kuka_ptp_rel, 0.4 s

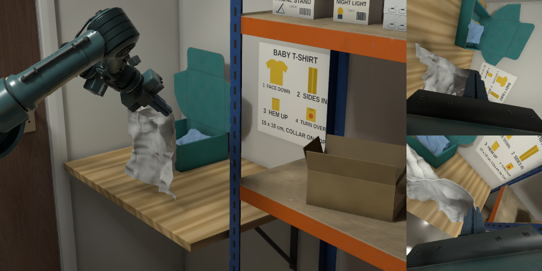R joints 122 16 -124 101 -115 59 -142, 583 -60 303, 73 -4 -68, 56 -53 64, 2. L joints 59 30 -47 113 23 -95 144, 578 152 318, 81 4 -59, 59 6 81, 2. Torso joints 438. Base. Camera -267 -1405 754, 56 77 -31, 81 -59 -1

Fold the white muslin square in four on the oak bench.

R: PTP_REL {A1 0.34, A2 0.53, A3 0.77, A4 -1.00, A5 2.55, A6 0.43, A7 -0.87}
R: GRIP(0.0)
L: PTP_REL {A1 -1.18, A2 0.34, A3 -0.27, A4 0.49, A5 -0.79, A6 0.64, A7 0.38}
L: GRIP(0.0)
